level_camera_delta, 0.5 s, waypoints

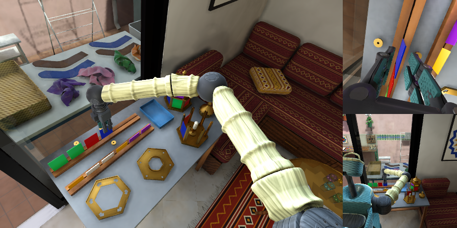R -238 837 566, 1 100 0, 73 -1 -68, 30. Base. Camera 948, 10 77 63, 99 -13 0

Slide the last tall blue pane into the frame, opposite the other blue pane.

R500514499500499501500 B500500500
